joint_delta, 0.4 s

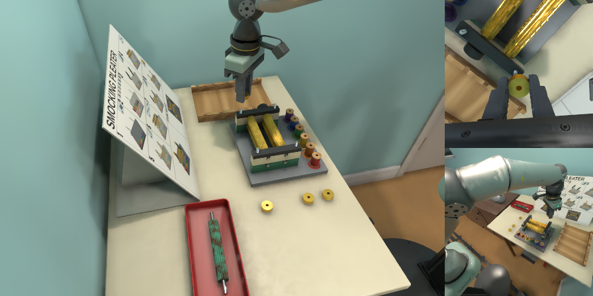R joints 52 46 35 68 -26 73 -155, 570 -348 152, 0 0 -100, 69 72 0, 23. Torso joints 458. Camera 761 275 612, -15 -69 -71, -98 22 -1

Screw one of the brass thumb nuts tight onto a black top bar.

R505516508474490513439477
